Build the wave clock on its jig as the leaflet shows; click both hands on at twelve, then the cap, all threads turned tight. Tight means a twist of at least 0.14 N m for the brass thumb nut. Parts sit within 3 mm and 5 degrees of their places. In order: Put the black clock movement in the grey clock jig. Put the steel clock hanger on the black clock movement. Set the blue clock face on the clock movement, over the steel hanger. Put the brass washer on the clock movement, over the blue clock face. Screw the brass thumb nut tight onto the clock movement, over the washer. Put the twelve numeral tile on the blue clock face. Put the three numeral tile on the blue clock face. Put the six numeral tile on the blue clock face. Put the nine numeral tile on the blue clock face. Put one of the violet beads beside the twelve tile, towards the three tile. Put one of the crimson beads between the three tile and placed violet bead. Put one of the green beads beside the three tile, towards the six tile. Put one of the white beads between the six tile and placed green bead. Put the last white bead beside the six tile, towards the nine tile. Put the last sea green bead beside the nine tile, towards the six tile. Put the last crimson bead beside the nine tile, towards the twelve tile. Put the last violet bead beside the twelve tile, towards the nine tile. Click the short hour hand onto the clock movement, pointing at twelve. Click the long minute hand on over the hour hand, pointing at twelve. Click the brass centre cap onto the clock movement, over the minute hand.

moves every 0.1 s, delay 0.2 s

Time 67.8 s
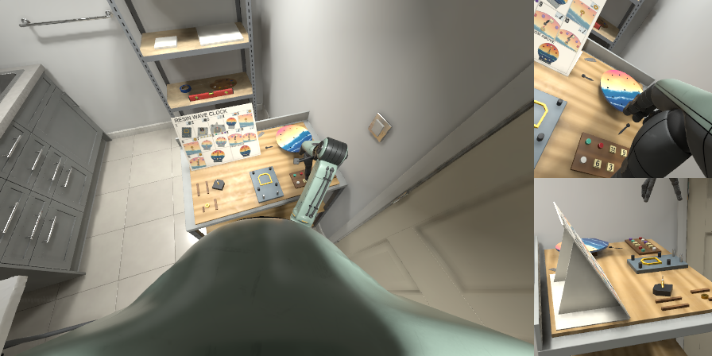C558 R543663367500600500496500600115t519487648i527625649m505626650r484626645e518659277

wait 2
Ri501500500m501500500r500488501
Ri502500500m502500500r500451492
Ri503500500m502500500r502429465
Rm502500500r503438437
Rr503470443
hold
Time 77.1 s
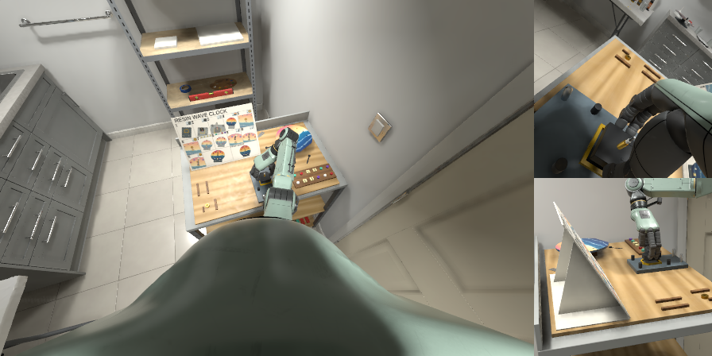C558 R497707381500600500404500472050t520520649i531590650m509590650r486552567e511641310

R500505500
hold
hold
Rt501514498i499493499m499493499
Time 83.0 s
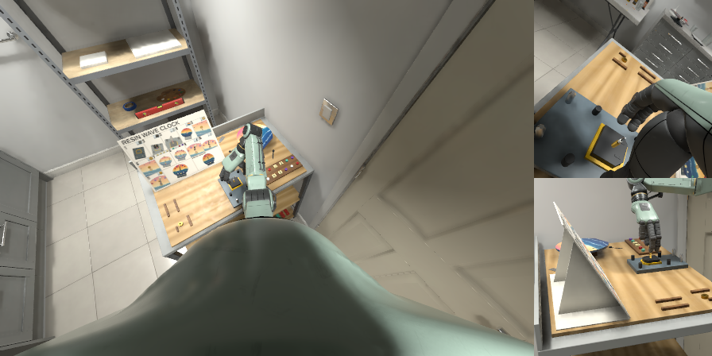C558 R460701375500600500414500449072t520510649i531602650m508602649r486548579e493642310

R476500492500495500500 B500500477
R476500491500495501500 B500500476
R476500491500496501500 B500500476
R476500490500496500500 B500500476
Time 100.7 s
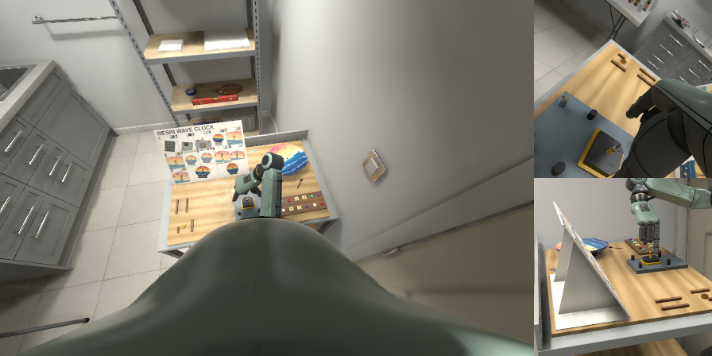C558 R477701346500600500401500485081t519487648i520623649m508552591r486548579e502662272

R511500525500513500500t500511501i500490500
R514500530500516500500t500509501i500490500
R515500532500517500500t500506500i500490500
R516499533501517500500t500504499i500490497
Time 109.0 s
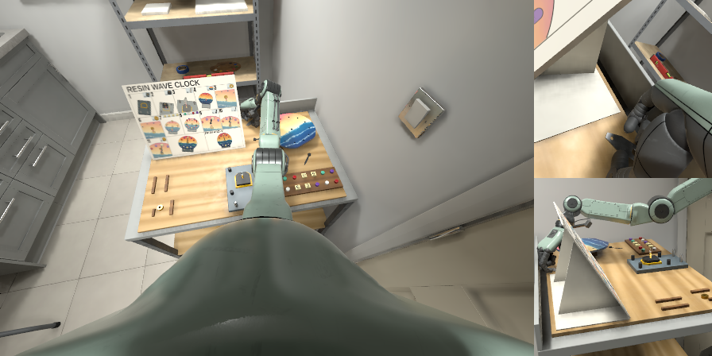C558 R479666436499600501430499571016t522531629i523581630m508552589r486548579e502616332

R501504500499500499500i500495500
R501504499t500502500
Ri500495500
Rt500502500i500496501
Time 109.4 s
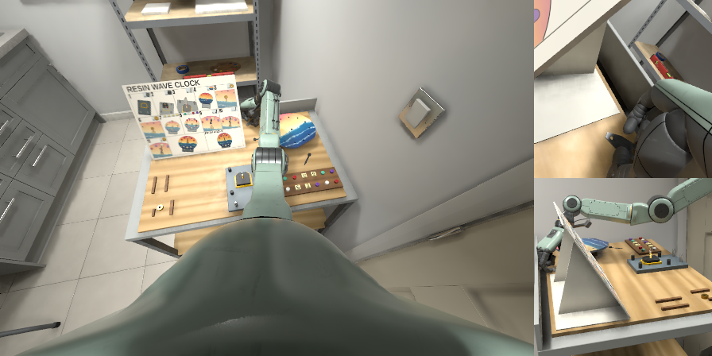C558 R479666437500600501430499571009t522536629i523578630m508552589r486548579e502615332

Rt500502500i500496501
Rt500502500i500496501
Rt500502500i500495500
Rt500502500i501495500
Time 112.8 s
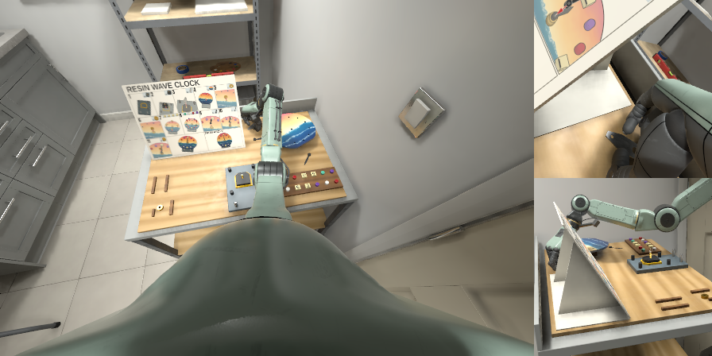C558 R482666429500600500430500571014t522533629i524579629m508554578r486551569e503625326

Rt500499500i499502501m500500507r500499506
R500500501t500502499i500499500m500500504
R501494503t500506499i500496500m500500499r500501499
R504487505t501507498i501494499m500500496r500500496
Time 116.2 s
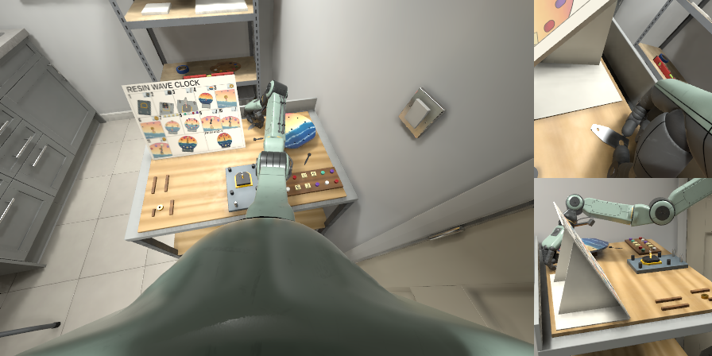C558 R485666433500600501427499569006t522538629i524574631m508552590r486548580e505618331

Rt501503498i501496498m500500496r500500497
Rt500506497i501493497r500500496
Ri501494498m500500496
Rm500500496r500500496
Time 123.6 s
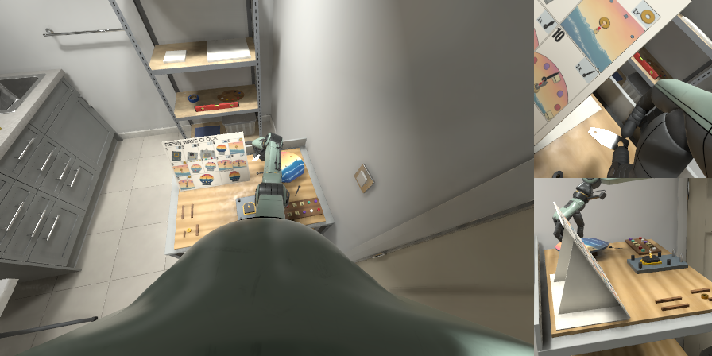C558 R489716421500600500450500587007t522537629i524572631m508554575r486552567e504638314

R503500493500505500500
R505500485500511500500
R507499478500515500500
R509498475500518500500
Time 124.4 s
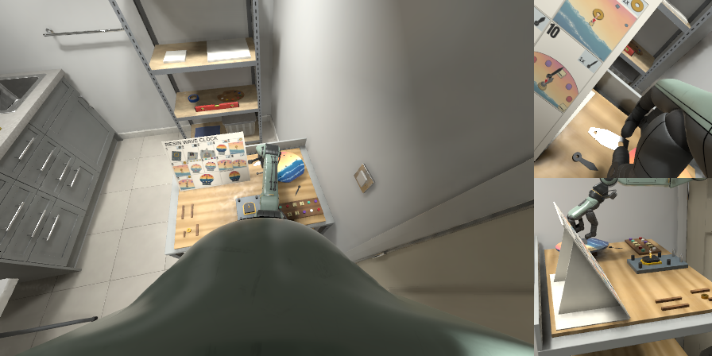C558 R494716409500600501481499598007t522537629i524572631m508554575r486552567e502652296

R506500474499518500500
R504500474500518500500
R502500474500519500500
R500500474499519499500
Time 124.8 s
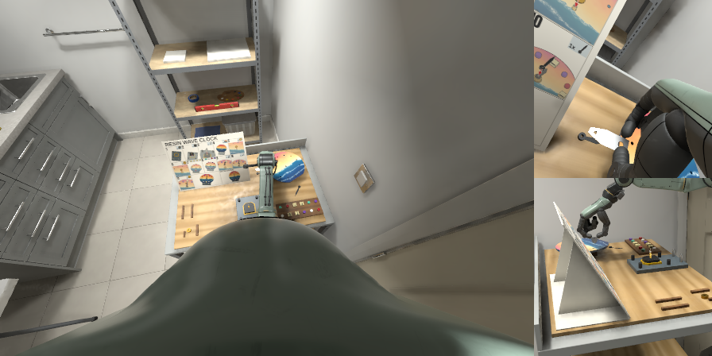C558 R497716397499600501510500600007t522537629i524572631m508554575r486552567e500659281

R498500474499519499500
R495501474499519500500
R492501474499519500500
R490500474499518500500
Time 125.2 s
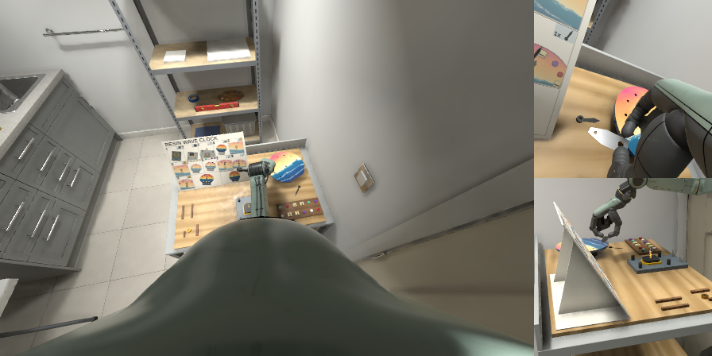C558 R497716385500600501538499592007t522537629i524572631m508554575r486552567e498663270

R489500474499518500500
R487501473499519500500
R486501474499519500500
R486501474499519500500
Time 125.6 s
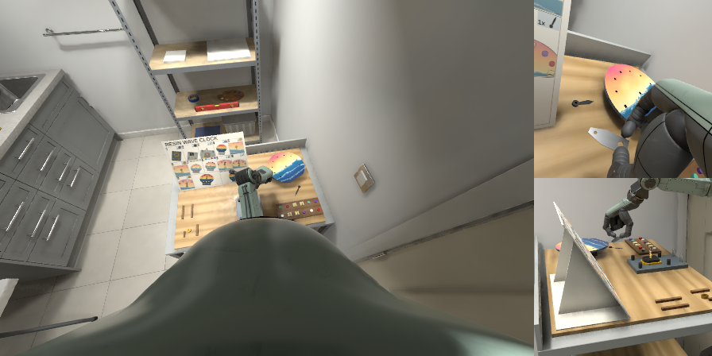C558 R493716373499600501563500578007t522537629i524572631m508554575r486552567e496664263

R485500474499519500500
R485501473499518500500
R485502473498518500500
R485503474498519500500
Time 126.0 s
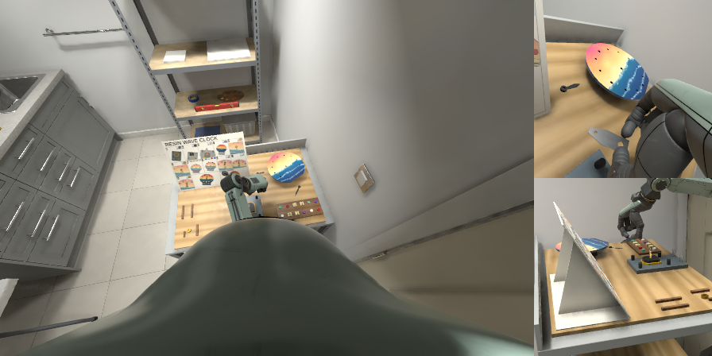C558 R486716362500600502583499556007t522537629i524572631m508554575r486552567e494665260

R485504474499519500500
R486507475499518500500
R489510480498514500500
R492512486498510501500
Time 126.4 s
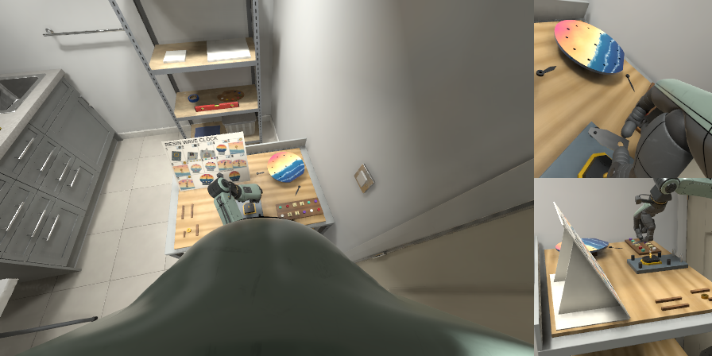C558 R480717350500600502595499530007t522537629i524572631m508554575r486552567e492665259

R495508493
R498503498499501500500
Rt501507497i501495497
hold
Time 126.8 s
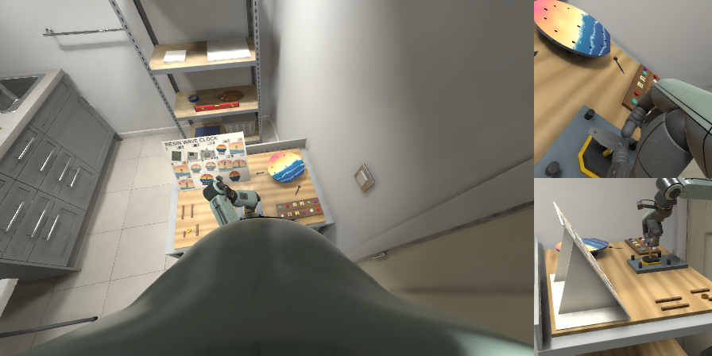C558 R477721345500600501598500518007t522537629i524572631m508554575r486552567e491665260

R500500500500501500500
R500501501500505500500
R499503501500508500500
R499506500499506500500
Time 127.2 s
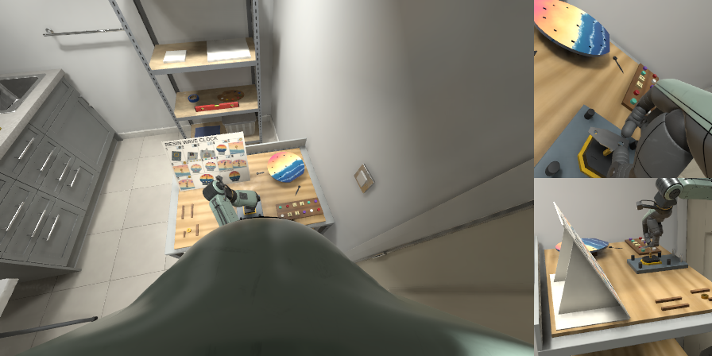C558 R477721345500600500599500516007t522537629i524572630m508554575r486552567e491665260

R499509500499503500500
R500511500500502500500
R500511500
R500512500
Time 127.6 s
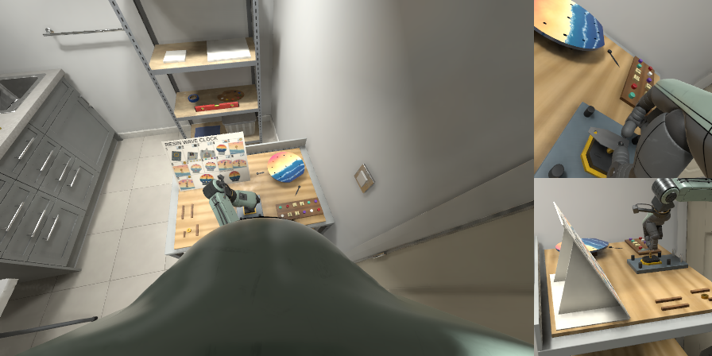C558 R477725345500600500600500508007t522537629i524572630m508554575r486552567e489664263

R500513500
R500512500
R500511500t500503498i500497499m500500501r500499501
R500506500m500499503r500499502
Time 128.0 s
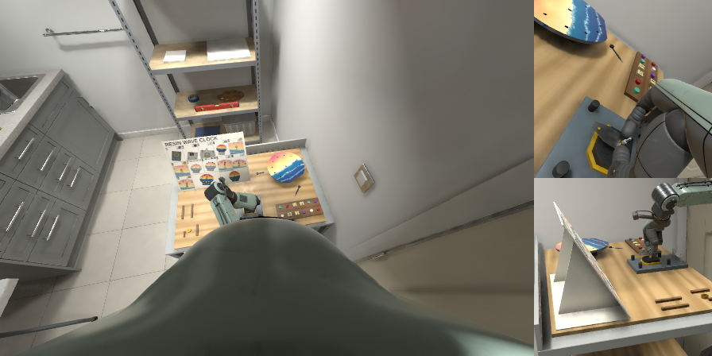C558 R477730345500600500600500508006t523538629i524572630m508554575r486552567e489664264

Rm500499504r500499503
R500500500
Rm500500503r500499502
R500500500500499500500
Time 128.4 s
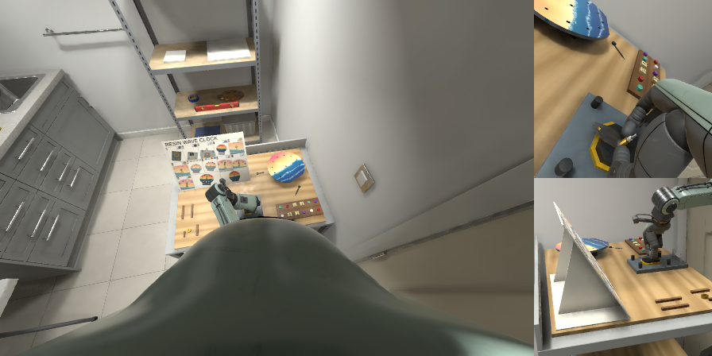C558 R477732345500600500600500508005t522538628i524572630m508553578r486551570e489664264

R500500500500496500500
R500499500500493500500
R500499500500491500500
R501500500500489500500
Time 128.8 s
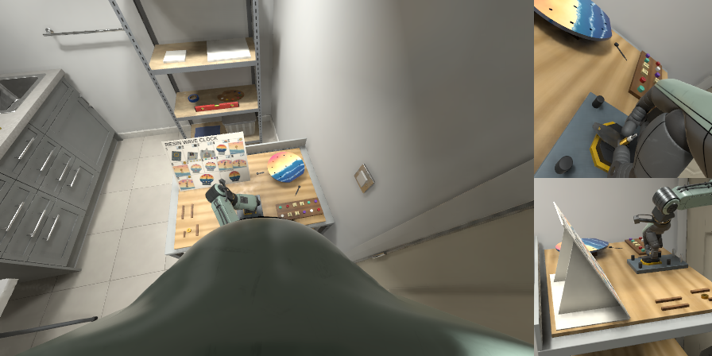C558 R477733345500600500599500512005t522538628i524572630m508553581r486550571e489664263

R500500500500490500500
R500500500500493500500
R500500501501496500500
R500500500
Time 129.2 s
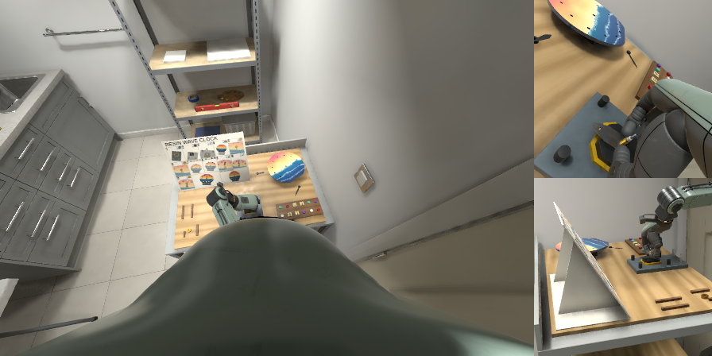C558 R477732345500600499596500526005t522538628i524572630m508553581r486550571e491665259

hold
hold
R500500500500504500500
R500500500500508500500
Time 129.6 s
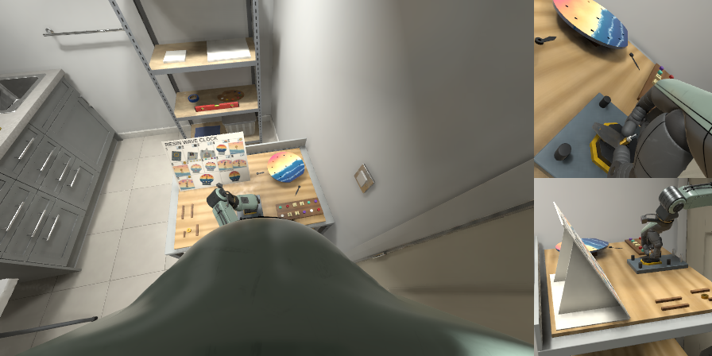C558 R477732345500600500596500528005t522538628i524572630m508553581r486550571e492665258

R500500500500510500500
R499500500500509500500
R500500499499505500500
hold
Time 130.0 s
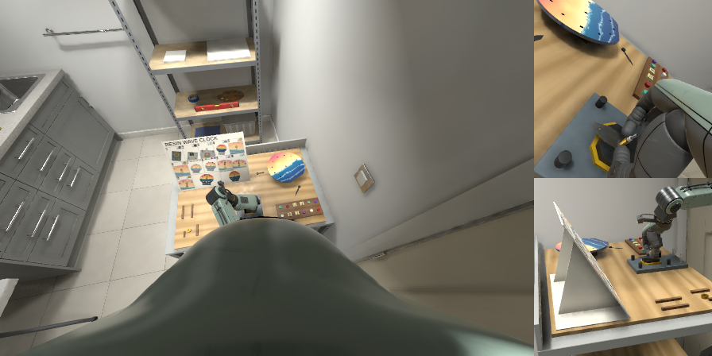C558 R477732345500600501598500519005t522538628i524572630m508553581r486550571e490664261

hold
hold
Rt501503499r500500501
Rt500501500i500499500
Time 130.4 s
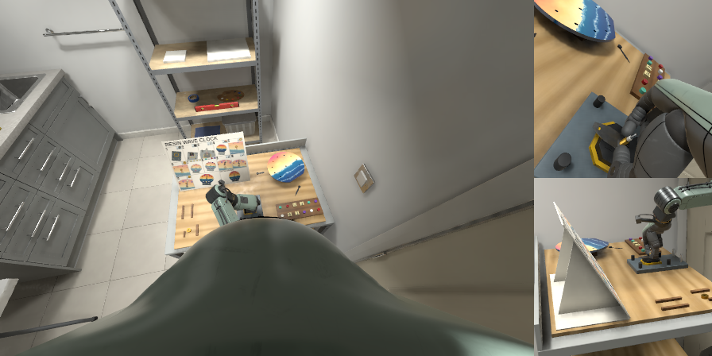C558 R477732345500600500599500514005t522538628i524572630m508553581r486550571e489664262

Rt500499500i500501500r500500499
Rr500500499
Rt500499500i500502500
Rt500498500
Rt500496500i499505500m500500503r500499503
Rt500493501i499508500m500499505r500499506
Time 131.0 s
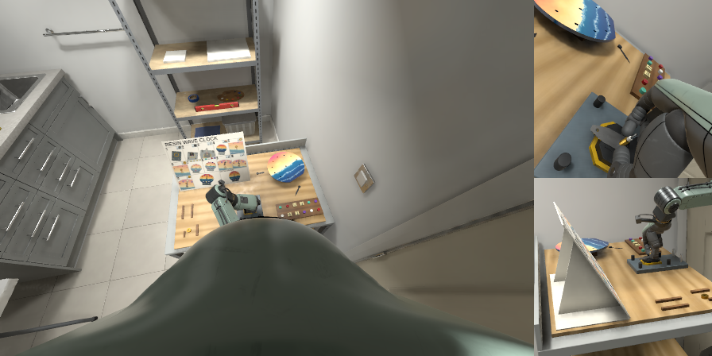C558 R477732345500600500599500514007t522537628i524573630m508553581r486550571e489664262

Rt500495500m500499506r500499506
Rt500498500m500500505r500499505
Rm500500504r500500503
Rr500500502
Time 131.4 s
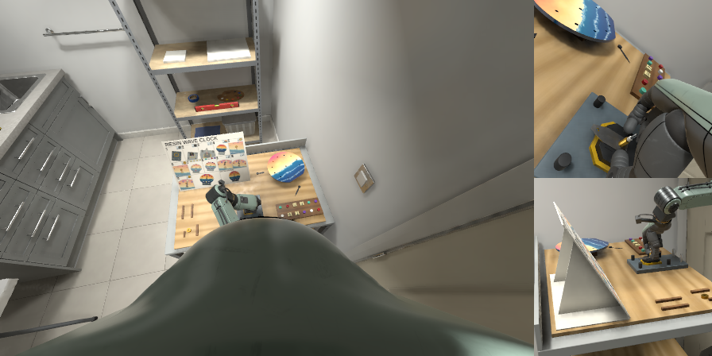C558 R477732345500600500599500514016t522531629i523580630m508552585r486549576e489664262

R500498500r500500502
R500491500
R500483500
R500475500
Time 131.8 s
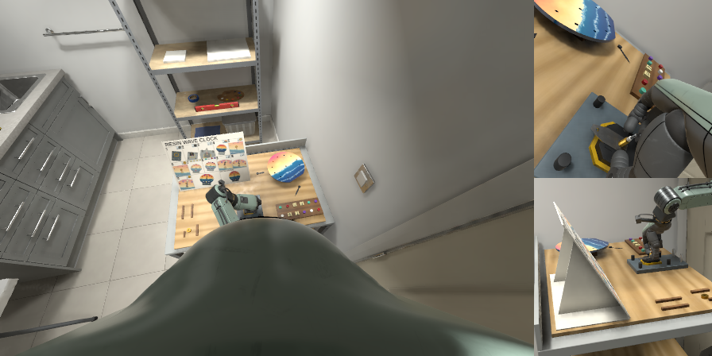C558 R477732345500600500599500514016t522531629i523581630m508552589r486549579e490664262

R500473500
R500483500
hold
hold
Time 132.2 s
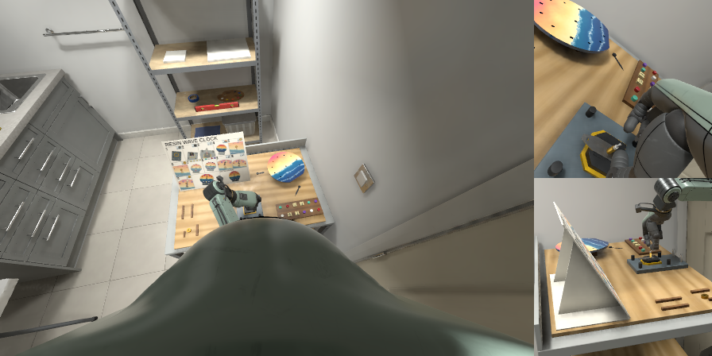C558 R477722345500600500599500515016t522531629i523581630m508552589r486548580e490664261

hold
hold
Rt501497505i499505507m499500505
Rt500485515i500518517m499502524
Rt501470520i503533519m498526549
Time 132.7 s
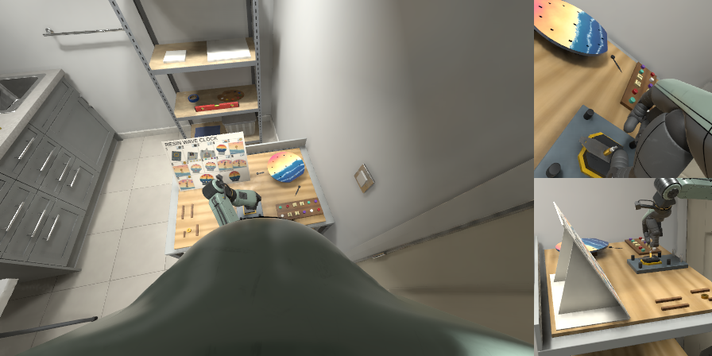C558 R477721345500600500599500514016t522531629i523581630m508552589r486548580e490664261

Rt500465515i505535511m500564553
Rt499471505i507524502m501563535
Rt497484499i506510499m502546512
Rt497493498i504503499m501521500
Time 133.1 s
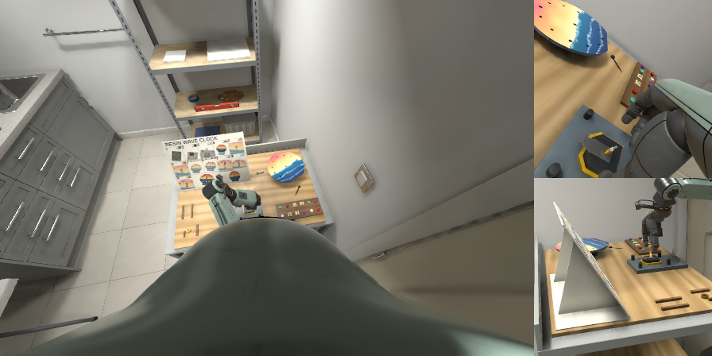C558 R477721345500600500599500515072t523504649i525615651m506575638r486548580e490664261

Rt498497499
R500499500t499502500i500498500m500498499
R502494502500496501500t500506501i500494501m500491500
R503490504500491503500t500509501i500490501m500488501
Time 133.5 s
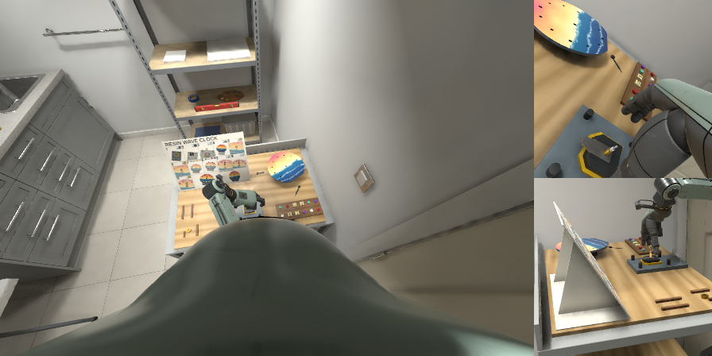C558 R477721345500600500599500515115t520488648i531625649m508624650r486548580e490664261

R504492505499487504500t500510500i500489500m500488500
R506497506499484504500t499511500i500489500m500489500
R506500507499482504500t499511500i500490500m501489500
R506501507499482504500t500511500i500490500m501489500
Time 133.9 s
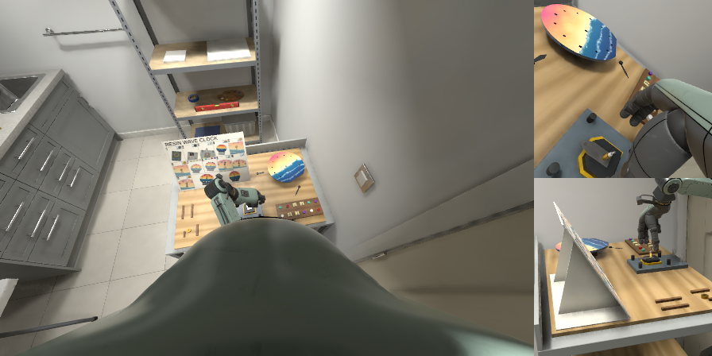C558 R478718346497600499596504527097t520497649i531614650m508612650r486548580e492665259

R505500508498482504500t500511500i500489500m500489500
R505500507498482504500t500511500i500489500m500489500
R506500507498482504500t500510500i500489500m500489500
R506500508498482503500t500510500i500489500m500488500
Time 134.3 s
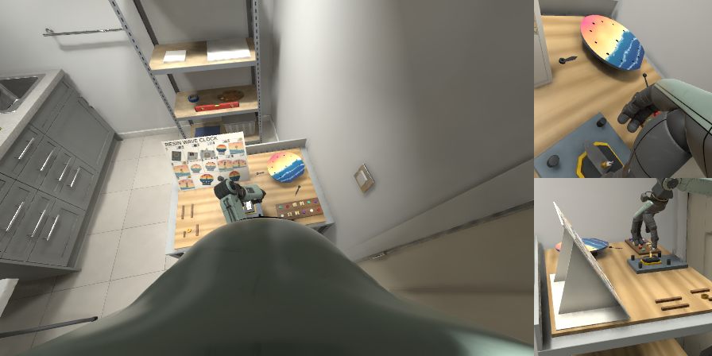C558 R480718349491599494585511552070t520510649i530601650m508598650r486548580e495666254

R505500508497482503500t500509500i500489500m500488500
R505500508497482503500t500510500i500489500m500490500
R505500508497482503500t500510500i500494500m500495500
R505500508497482502500t500510500i500494500m500497500
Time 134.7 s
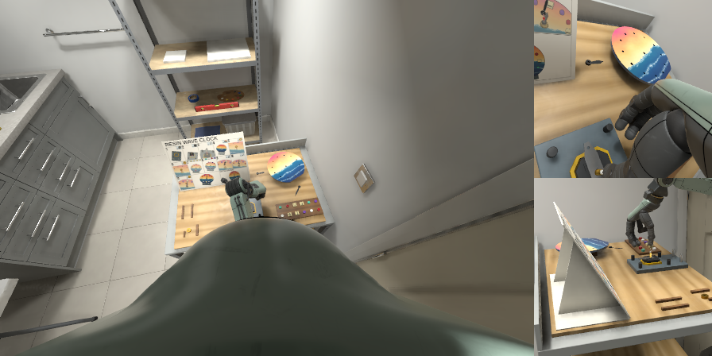C558 R482718353488598486566518573044t519522649i530587650m508584650r486548580e497666253

R505500508497482502500t500501499i500497499m500497499r500500499
R504500508496482502500t501504499i500494499m500496499r500500497
R504500508496482502500t500501500i500499500m499500500r501500500
R504500508496483501500t500502500m500501500r500500501
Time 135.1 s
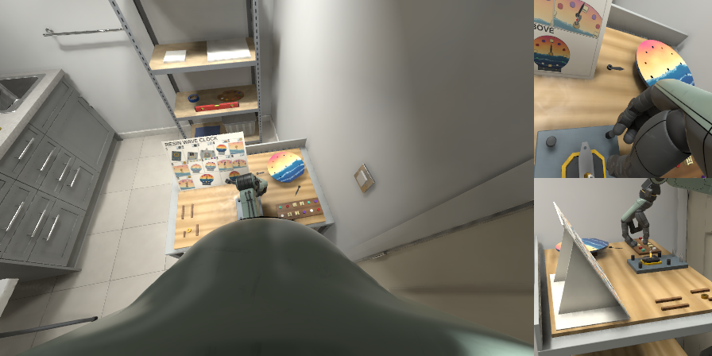C558 R485718356489597478542525587027t519533649i531579650m508578650r486548580e498666256

R504500508495483501500t500505500i500499500m500499500r500500499
R504500507495482501500t500501500i500501500m500501500r500500501
R504500508496482500500t500502500i500499500m500499500r499500500
R504500508496482500500t500499500i500501500m500502500r500500501
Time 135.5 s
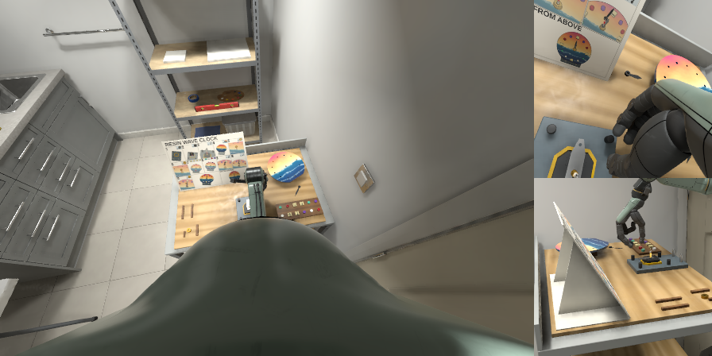C558 R487718359495595469516532593024t520534648i531577650m508577649r487548579e498665263

R504500507495482500500
R503500507495482499500
R503500508496482499500
R503500507496482499500
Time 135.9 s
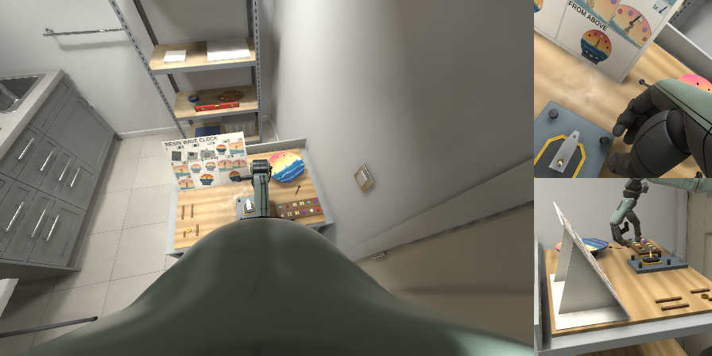C558 R489718362504592462489539592023t520535648i531577650m508577649r487548579e499663271

R504500507496482498500
R503500507496482498500
R503500507496482498500
R503500507496482498500
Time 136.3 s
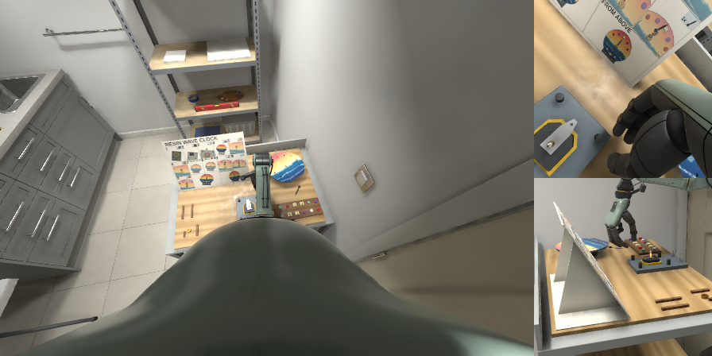C558 R491718365518589459465545582023t520535648i531578650m508578649r487548579e499660280

R502500507496482497500
R502500506497482497500
R503501506497482497500
R504500506497482497500
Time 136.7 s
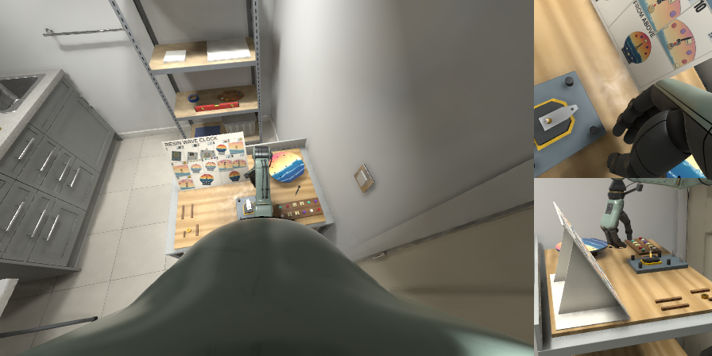C558 R493718368533586460446552566023t520535648i531578650m508578649r487548579e498656288

R504500506497483496500
R503500506498482496500
R502500505498482496500
R503500505498482496500
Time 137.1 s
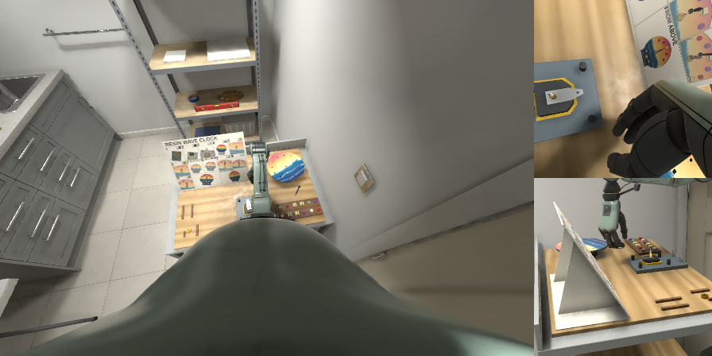C558 R495718371547582467433558546023t520535648i531578650m508578649r487548579e497653294

R503501505498482496500
R504500505499482495500
R504500505499482495500
R504501505499482496500
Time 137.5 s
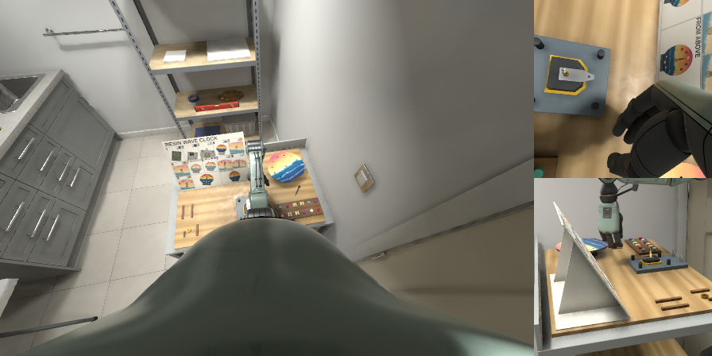C558 R497718374560578480426563524023t520535648i531578650m508578649r487548579e495651298

R504501505500482496500
R504500504500482495500
R504500504500482495500
R504500504501482495500
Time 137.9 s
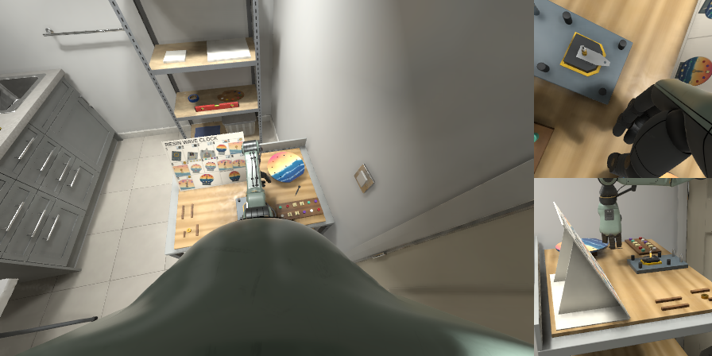C558 R499718377568573498427568502023t520535648i531578650m508578649r487548579e493651298

R505500504502482495500
R505501504501482495500
R505501504501482496500
R505500504502482496500
